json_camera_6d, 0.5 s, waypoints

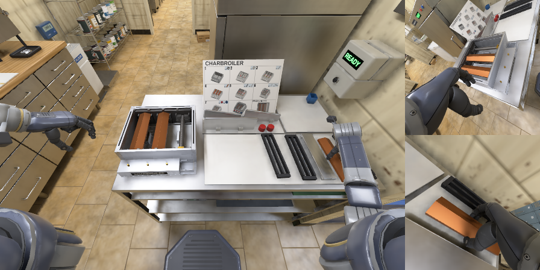R 617 105 711, 0 62 79, 100 -1 2, 51, tips 15 18 124, 24 84 125, 6 84 125, -10 41 58, -21 40 53. L -402 19 504, 1 62 78, -65 60 -47, 56, tips 15 -11 125, 24 -82 125, 6 -82 125, -10 -40 66, -21 -39 60. Base. Head 0 52. Camera 648, 0 -61 -79
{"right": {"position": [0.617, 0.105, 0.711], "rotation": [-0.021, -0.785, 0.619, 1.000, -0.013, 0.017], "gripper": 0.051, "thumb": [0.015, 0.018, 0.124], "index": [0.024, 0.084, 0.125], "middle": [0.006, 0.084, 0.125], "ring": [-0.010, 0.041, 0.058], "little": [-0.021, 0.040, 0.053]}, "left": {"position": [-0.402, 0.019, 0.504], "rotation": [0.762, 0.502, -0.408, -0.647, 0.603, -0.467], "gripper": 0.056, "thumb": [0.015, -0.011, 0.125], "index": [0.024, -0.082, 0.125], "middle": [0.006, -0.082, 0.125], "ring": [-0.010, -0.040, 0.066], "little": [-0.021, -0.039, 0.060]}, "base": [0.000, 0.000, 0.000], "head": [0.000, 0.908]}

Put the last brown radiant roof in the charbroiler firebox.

{"right": {"position": [0.589, 0.044, 0.641], "rotation": [-0.155, -0.774, 0.614, 0.988, -0.112, 0.108], "gripper": 0.036, "thumb": [0.016, 0.037, 0.120], "index": [0.023, 0.074, 0.125], "middle": [0.006, 0.072, 0.123], "ring": [-0.010, 0.042, 0.056], "little": [-0.021, 0.041, 0.051]}, "left": {"position": [-0.402, 0.019, 0.504], "rotation": [0.762, 0.502, -0.408, -0.647, 0.603, -0.467], "gripper": 0.056, "thumb": [0.015, -0.011, 0.125], "index": [0.024, -0.081, 0.125], "middle": [0.006, -0.083, 0.125], "ring": [-0.010, -0.040, 0.066], "little": [-0.021, -0.039, 0.060]}, "base": [0.000, 0.000, -0.001], "head": [-0.001, 0.907]}
